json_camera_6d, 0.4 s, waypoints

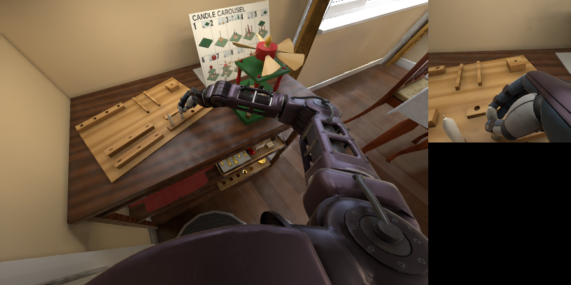R -129 -133 577, -68 55 49, -27 -80 53, 9, tips 12 27 105, 20 49 106, 5 48 105, -8 34 55, -18 33 50. Base. Camera 483, 0 -54 -84
{"arm": {"position": [-0.129, -0.133, 0.577], "rotation": [-0.684, -0.226, -0.694, -0.271, -0.804, 0.529], "gripper": 0.009, "thumb": [0.012, 0.027, 0.105], "index": [0.020, 0.049, 0.106], "middle": [0.005, 0.048, 0.105], "ring": [-0.008, 0.034, 0.055], "little": [-0.018, 0.033, 0.050]}, "base": [0.000, 0.000, 0.000]}

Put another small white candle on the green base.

{"arm": {"position": [-0.129, -0.141, 0.565], "rotation": [-0.683, -0.221, -0.696, -0.278, -0.803, 0.527], "gripper": 0.000, "thumb": [0.013, 0.033, 0.103], "index": [0.020, 0.046, 0.105], "middle": [0.005, 0.047, 0.105], "ring": [-0.008, 0.034, 0.053], "little": [-0.018, 0.033, 0.049]}, "base": [0.000, 0.000, 0.000]}
